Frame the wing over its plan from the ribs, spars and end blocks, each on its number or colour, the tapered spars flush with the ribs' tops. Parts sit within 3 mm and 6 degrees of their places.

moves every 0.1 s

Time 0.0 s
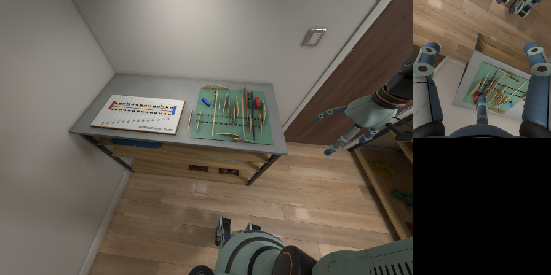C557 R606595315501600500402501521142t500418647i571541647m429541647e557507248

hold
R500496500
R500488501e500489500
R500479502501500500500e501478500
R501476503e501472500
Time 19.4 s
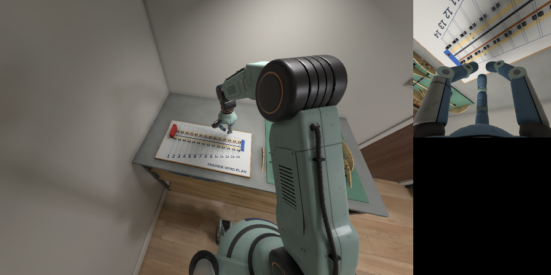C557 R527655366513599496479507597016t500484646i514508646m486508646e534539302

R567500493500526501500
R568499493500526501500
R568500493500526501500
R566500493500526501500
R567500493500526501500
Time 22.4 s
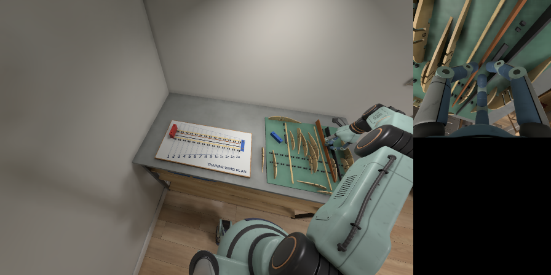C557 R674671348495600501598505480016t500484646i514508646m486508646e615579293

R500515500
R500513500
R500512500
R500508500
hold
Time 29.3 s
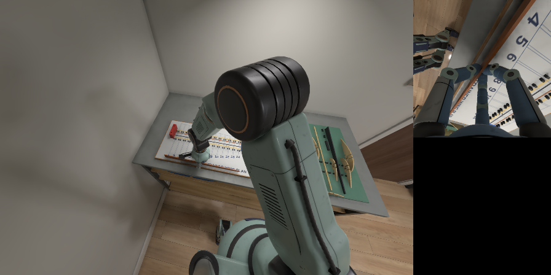C557 R489674326498600496521504598000t500489646i506504645m495504645e515536293

R500504500
R500503500
R500503500
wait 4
R500503500
hold
Rt500511494i488492492m512492492
Rt500504499i496497498m504497498
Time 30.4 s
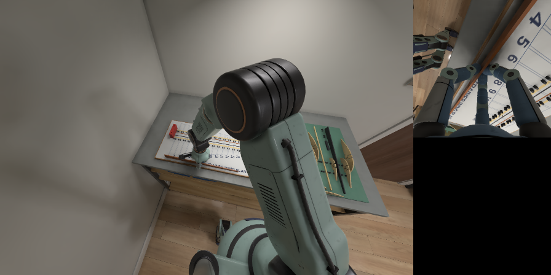C557 R489675326498600496521504598000t500489646i506504645m494504645e515537294

Rt500499500i501500500m499500500
Rt500497500i503502500m497502500
Rt500495500i504502500m496502500
Rt500494499i507503500m493503500
Rt500495500i507503501m493503501
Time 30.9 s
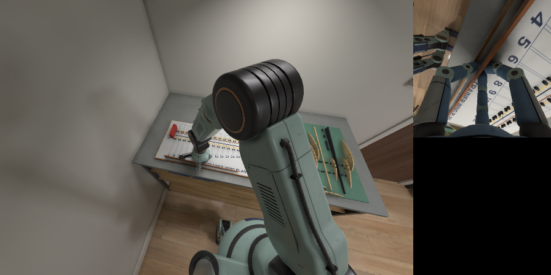C557 R489676326498600496521504598013t500483646i511507645m489507646e515537294

Rt500498500
hold
hold
hold
hold
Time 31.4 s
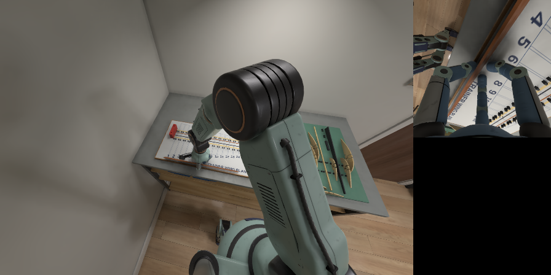C557 R489676326498600496521504598019t500482646i515509646m485509646e515537294

hold
hold
hold
hold
hold
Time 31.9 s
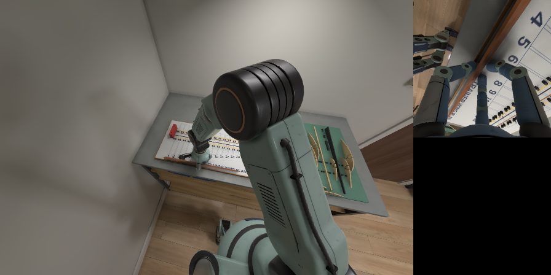C557 R489676326498600496521504598019t500482646i515509646m485509646e515537294

hold
hold
hold
hold
hold
R500500501
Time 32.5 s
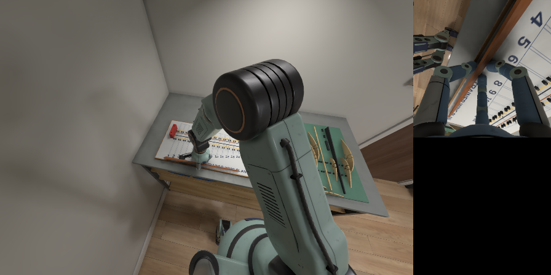C557 R489676326498600496521504598019t500482646i515509646m485509646e515537294

R500499502
R500499503
R501499503
R501500502
R500500502t500501500
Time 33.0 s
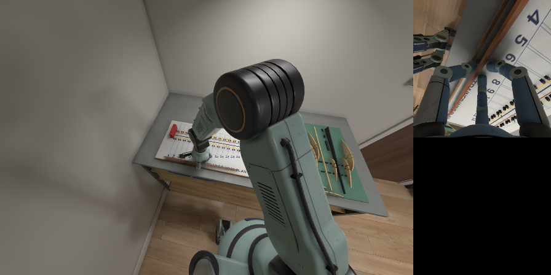C557 R490675327498600496521504598019t500482646i515509646m485509646e515537294

R500499502t500503499i497498499m504498499
Rt500503500i498499500m502499500
R501499501t500502499i497498499m503498499
R501500502t500501501i500500501m500500501
Rt500502499i498498499m503498499
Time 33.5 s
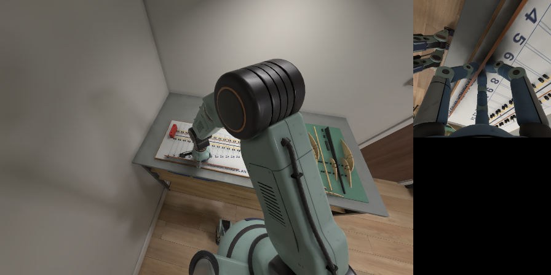C557 R490675328498600496521504598013t500485646i512507646m488507646e515537294

Rt500499501i501500501m499500501
Rt500500501
hold
hold
hold
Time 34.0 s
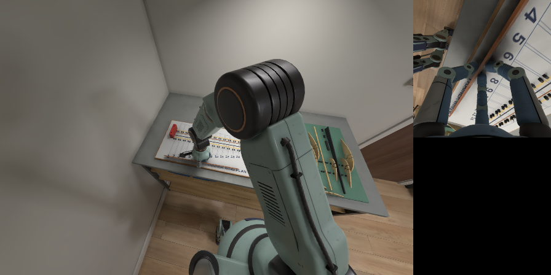C557 R490675328498600496521504598014t500485647i513507647m487507647e515537294

R500499500t500506500i496498500m505498500
hold
Rt500506500i495497500m505497500
Rt500501499i495497499m505496499
Ri495496499m505496499
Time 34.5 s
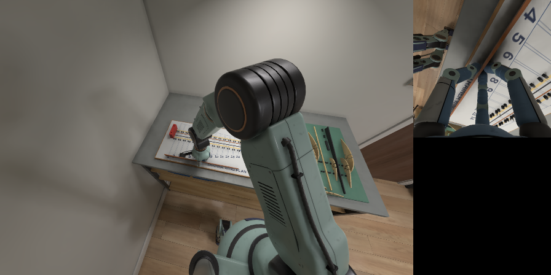C557 R490675328498600496521504598006t500489648i509506647m491506648e515537294

Ri495496499m505496499
Rt500505498i498498498m503497498
Rt500506498i498498498
R500500500499500500500
R500500500497500500500
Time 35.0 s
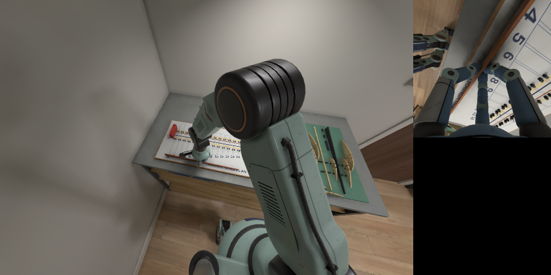C557 R490675328498600495521505598003t500489647i507505647m493505647e516537294

R500499499494500501500m503497498
R499500499493500502500
R499501499493500502500
R500501499492500501500
R500501499493500501500
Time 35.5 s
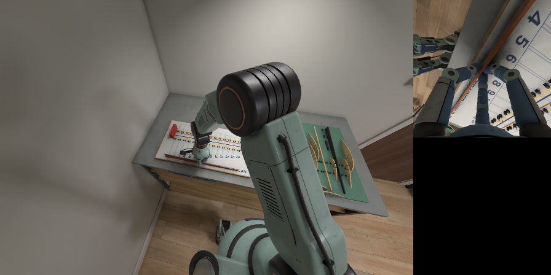C557 R490675327496598483521518596003t500489647i507506647m493506647e517540297

R500501500496500501500
hold
hold
hold
hold
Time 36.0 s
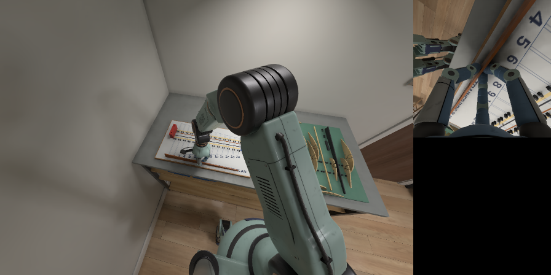C557 R490675327495598479521521595003t500489647i507506647m493506647e517541299

R499500499504500499500
R499499498508500498500
R500499497509500498500
R500500498508500498500
R500500499505500499500
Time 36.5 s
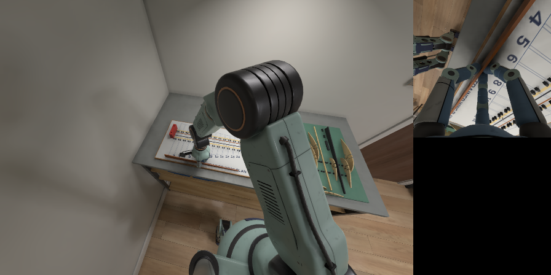C557 R490675327498600491521509597003t500489647i507505647m494506647e515538295

hold
hold
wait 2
Rt500502499i499499499m501498499
Rt500501500i499500500m501500500
Rt500498500i502501500m498501500
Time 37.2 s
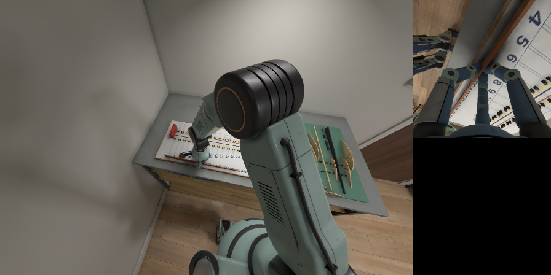C557 R490675327498600493522508597004t500488648i508506647m493506647e515538294

Rt500496500i504502500m496502500
Rt500496500i504502500
Rt500498500m496502500
Rt500500499i502500500m497501500
Rt500501499m498500500
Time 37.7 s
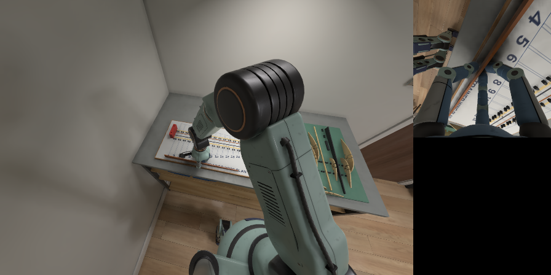C557 R490675327498600493522508597013t500485647i512508647m488508647e515538294

hold
Rm500499500
hold
hold
hold
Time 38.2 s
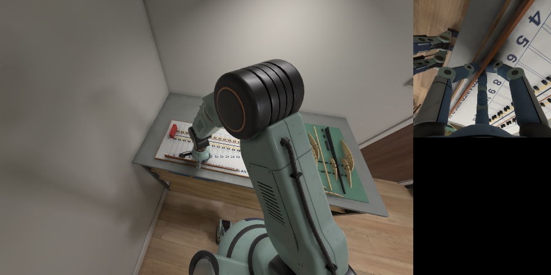C557 R490675327498600493522508597012t500485647i512507647m488507647e515538294

hold
Rt500496500i504502500m495502500
hold
hold
hold
Rt500499500
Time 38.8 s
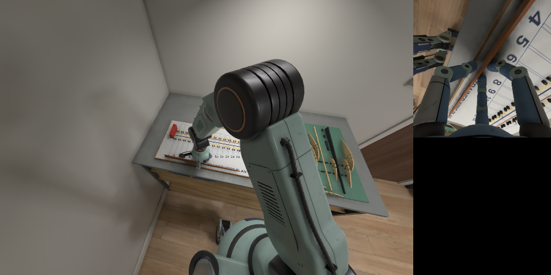C557 R490675327498600493522508597022t500481647i516509647m483509647e515538294

hold
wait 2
R500492500
R500483500t500495500i505503500m496503500
R500475500t500483500i515509500m485509500
R500471500t500482500i516509500m485509500
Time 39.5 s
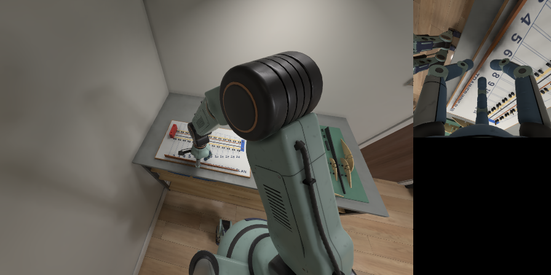C557 R489667327498600493522507597041t500470647i524514647m475514647e517533291

R500473499
R500481499
R500490500
hold
hold
hold
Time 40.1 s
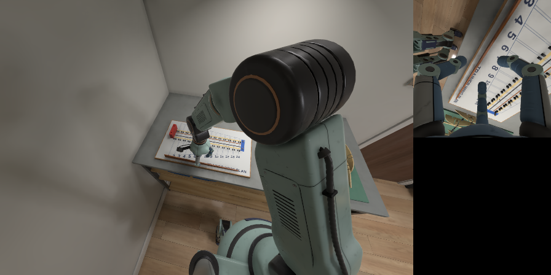C557 R490660327498600493522508597059t500462647i533519647m468519647e520528287

Rt500498500i502501500m498501500
Rt500487503i511506503m488507502
Rt500472503i525514503m475514503
Rt500466501i532519500m469518500
Rt500470497i527516497m473516497
hold
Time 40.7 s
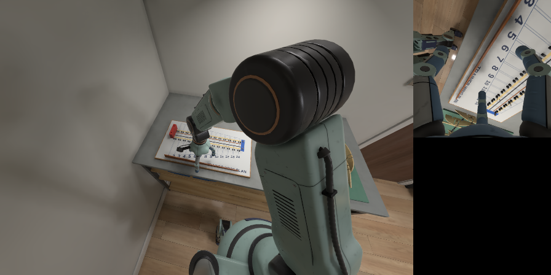C557 R489660327498600493522508597132t500425649i564537649m436537649e520528287

hold
Ri502501499
hold
R506500499500502500500t500512500i490494500m510494500
R517500497500506500500
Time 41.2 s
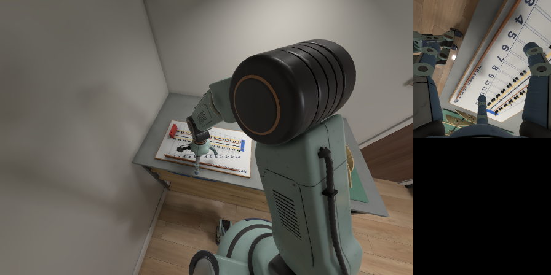C557 R491660326498600493523508597141t500421647i568539647m432540647e520528287

R532500495500512500500t500510499i491495499m509495499
R546500492500517500500t500506499i492495499m508495499
R556500490500521500500t500506499i491495499m509495499
R563500489500523499500t500506500i490494500m510494500
R565500488500524499500t500506500i490494500m510494500
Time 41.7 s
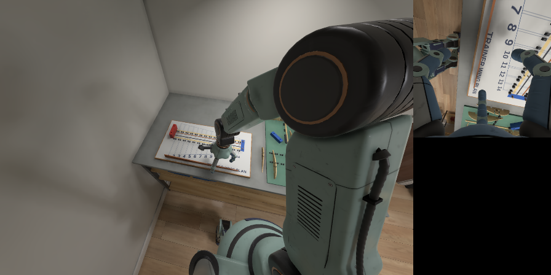C557 R516660322496600494553508584107t500436646i552530646m448530646e534522284

R565500488500524499500t500507500i489494500m511494500
R566500489500524499500t500508500i490494500m510494500
R565500489500524499500t500508500i490494496m510494496
R566500488500525499500t500509500i490494492m510494492
R565500489500524499500t500509500i488493487m512493487
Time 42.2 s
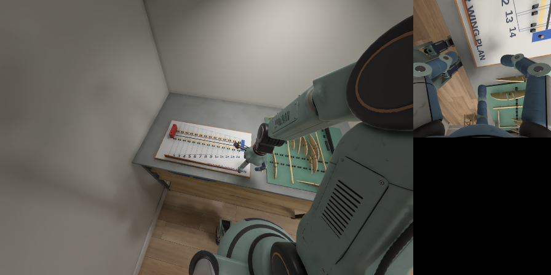C557 R551660315493600497585508552073t500448647i536521643m464521643e553518280

R566500489500524499500t500510498i489494490m511494490
R565500489500524499500t500512492i490494494m510494494
R566500488499524498500t500512489i491495498m509495498
R566501488499525498500t500512489i490494499m510494499
R564501490500524499500t500510494i495497500m505497500
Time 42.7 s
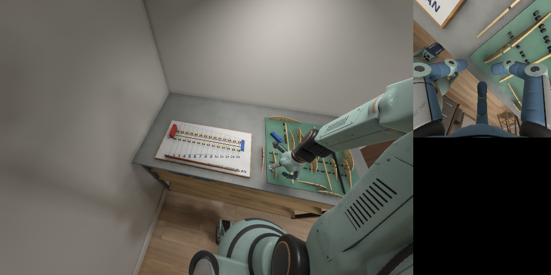C557 R587660308493600500599507508037t500466636i520512633m480512633e572519276

R563501490500523499500t500508497i496497500m504497500
R552506491499519499500t500506499i497498500m503498500
R534514495499512499500t500505499i498499500
R518520498500507499500t500504500
R507522500t500503499i498499499m502499499
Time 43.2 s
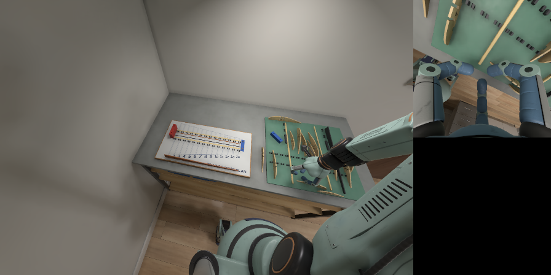C557 R610665304493600502597507478023t500477633i515509633m485509633e586525276

R501517500t500506498i493496496m506497496
R500508500t500502499i498499499m501499499
Rt500504498i495497497m505497497
R500500500t500502501i504502502m497502502
hold
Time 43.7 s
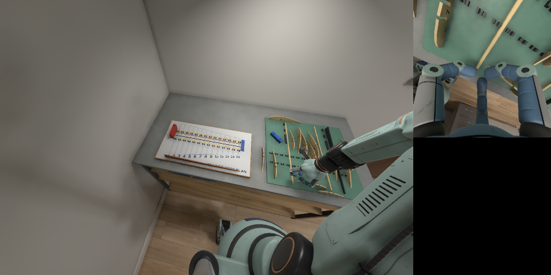C557 R611669304494600502597507478012t500482631i511506630m489506630e589528278

R500506500t500500502
R500516500m498501501
R500523500500499500500
R500523501
R500520500
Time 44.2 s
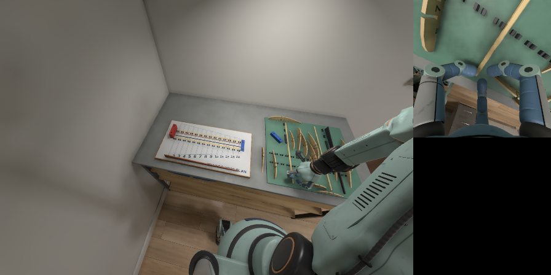C557 R610678304493600502597507479019t500482633i515508632m485508632e593534283

R500517500
R500512500
R500505500
Rt500506500i497499501m504499501
R499503500m503499501
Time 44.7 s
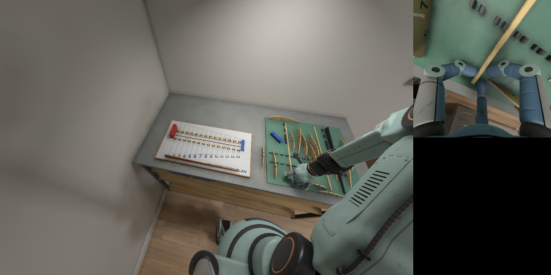C557 R611682304494600502597506479017t500483633i515508632m485508631e595537285

Rt500505500i496499501
Rt500499500i496498501m504498501
hold
Ri496498500
Ri496498500m504498500
Ri496498500m504498500
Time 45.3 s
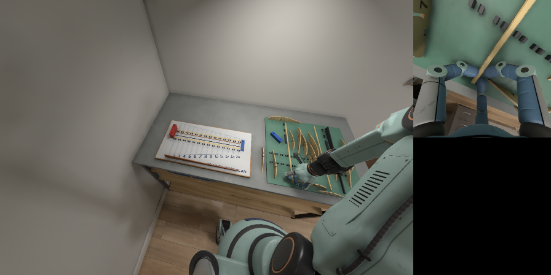C557 R611682304494600502598506479012t500485633i512506632m488506632e595537285

Ri496498501m504498501
Ri496498501m504498501
Ri496498500m504498500
Ri495498500m505498500
Ri495498500
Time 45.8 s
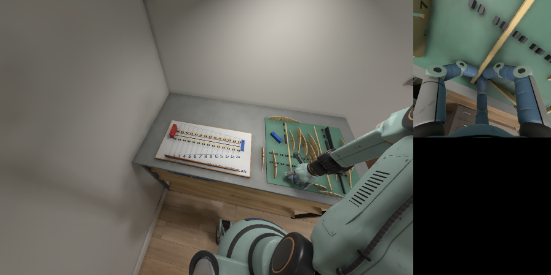C557 R611682304494600502598506479007t500484633i508505633m491505632e595537285

hold
Ri499499500m501500500
Rt500504498i497498498m503498498
Rt500505497i496497496m505497496
Ri496497497
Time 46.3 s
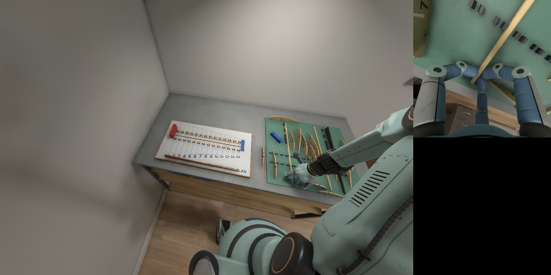C557 R611682304494600502598506479005t500485633i507504632m493504632e595537285

Rm504497497
hold
hold
R499495500
R499485500
R499475500
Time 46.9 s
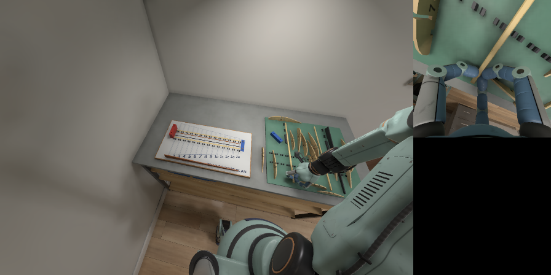C557 R610678304494600502597506479005t500485632i507505632m493505632e593535284

R500471500
R500475500
R500482499
R500490500
R500496500
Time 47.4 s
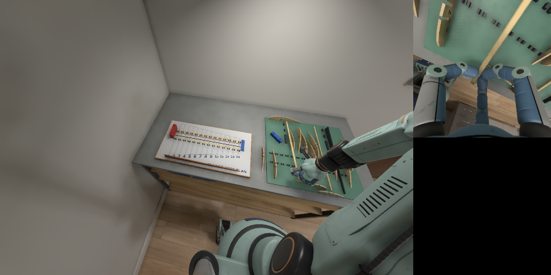C557 R611668304494600502597506479004t500485632i506505633m493505632e588527278

R500499500
hold
hold
R500489500
R500477500
R500470499
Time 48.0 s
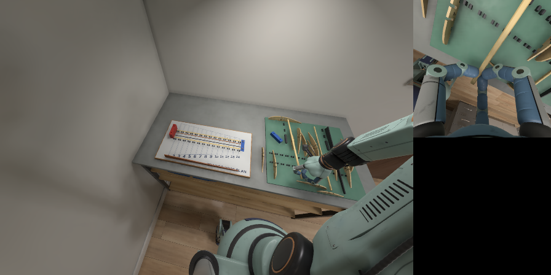C557 R610661304494600502597507479004t500485632i506505633m493505632e585523275

R499467500
R498461500500498500500
R494461500500494500500
R484471501500486499500
R475484504501478499500
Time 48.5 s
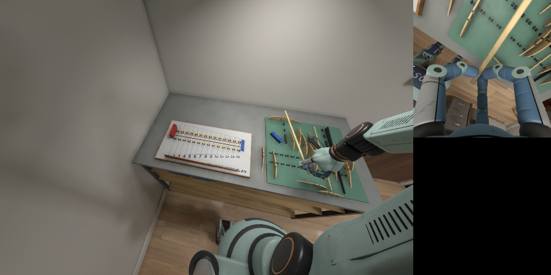C557 R606643304495600502600505494004t500485632i506505633m493505632e573513264

R471495508502474499500
R469501512502473500500
R469503516502473500500
R469503519502474500500
R466503523502474500500
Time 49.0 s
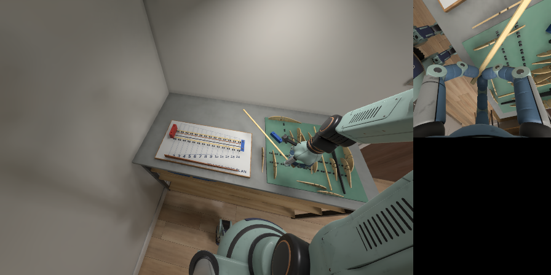C557 R589644313495600502590503543004t500485632i506505633m493505632e566512265

R465503527503474501500
R462503531503473501500
R460503534503474501500
R456503537503473501500
R454503539502473502500
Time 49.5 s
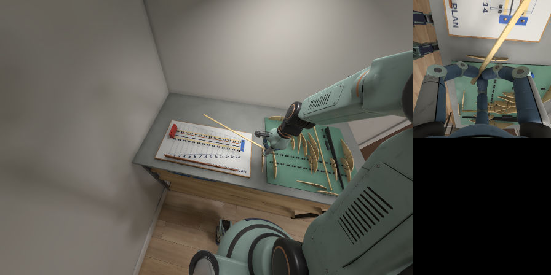C557 R567645331493600504557501582004t500485632i506505633m493505632e559515274

R451503541502474502500
R451504541503476502500
R454506537502479502500
R461510531502483502500
R476519519501490502500
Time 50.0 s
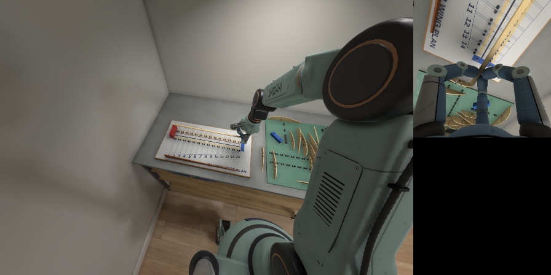C557 R543649350490599503522500598004t500485632i506505633m493505632e550523287

R493527507501497501500
R500531501
R501530500
R500527500
R500522500
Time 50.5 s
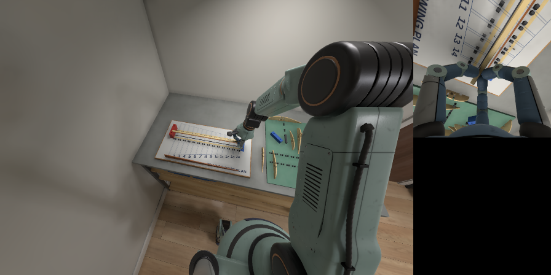C557 R542665351489599503521500598004t500485632i506505633m493505632e550532297

R501513500
R501505500
hold
hold
R500500500
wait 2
R500505500
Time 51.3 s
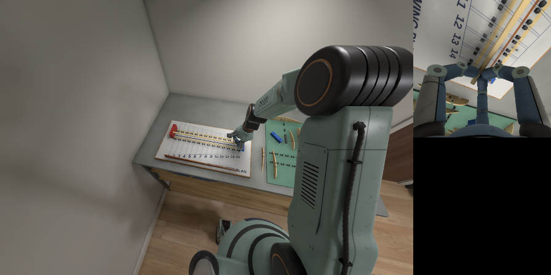C557 R542667351489599503521499598004t500485632i506505633m493505632e550534299

R500510500
R500514500
R499516500
R498516500
R498513500
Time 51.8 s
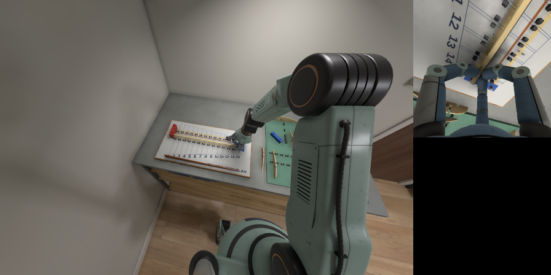C557 R542674351489599503521499598004t500485632i506505633m493505632e550538303

R498510500
R499507500
R500505500
R500503500
hold
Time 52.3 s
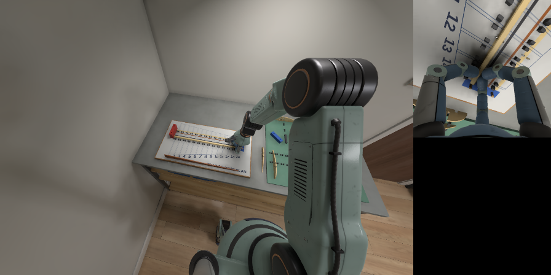C557 R542678351489599503521499598004t500485632i506505633m493505632e549541305

hold
R500500500
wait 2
Ri497497497m503498498
Rt500501499i502500498m498500499
Rt500498500i507503500m494503500
Rt500497501i509504501m492504501
Ri508503501m492504501
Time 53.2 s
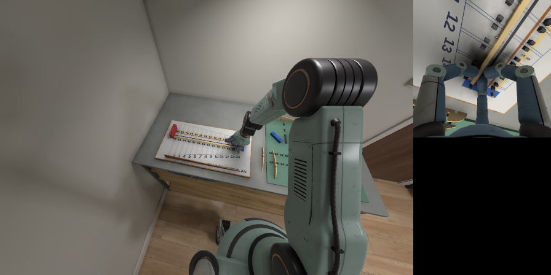C557 R542678351489599503521499598013t500484632i512507632m489507632e549541305

Ri504502500m496502500
Rm499501500
hold
hold
hold
R500489500
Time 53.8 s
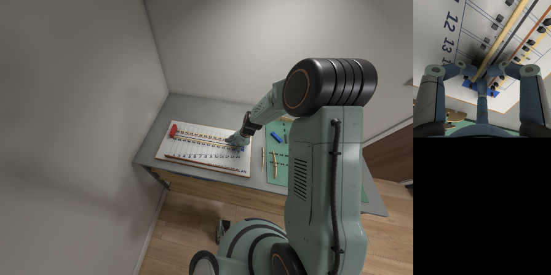C557 R542678351489599503521499598019t500482633i515509632m485509632e549541305

R502476499
R510465496500503500500
R521462491500508500500
R539472484500515499500
R555484478501521498500
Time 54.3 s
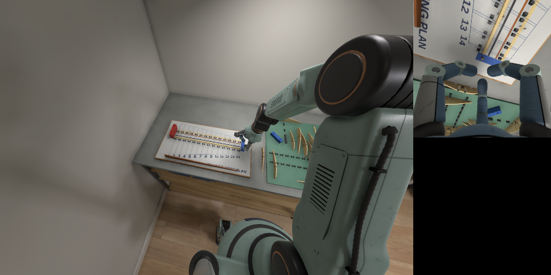C557 R554662346491599506537498593019t500482633i516509632m485509632e554529294

R562494475501524497500
R562499474500525497500
R563501474499525497500
R563501474499525497500
R563500474499525497500
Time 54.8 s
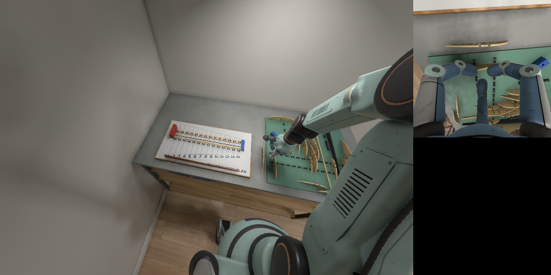C557 R589661331498600509575496566019t500482633i516509632m485509632e569524285

R563500474499525497500
R563501475499525496500
R564501475499525496500
R564501474498525497500
R564501474498525497500
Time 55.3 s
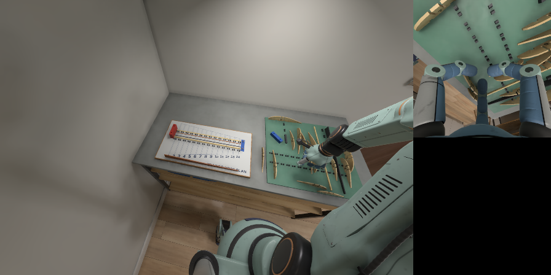C557 R623661317506600506596493525019t500482633i516509632m485509632e584525279

R564501475498525497500
R563501475498525497500
R560503476498523498500
R555507479498521498500
R539513485498515498500
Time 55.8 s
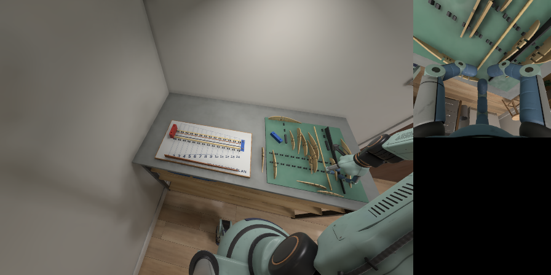C557 R654663303510600499598490484019t500482633i515509632m485509632e600532274

R522516491499509498500
R510511497
hold
hold
hold
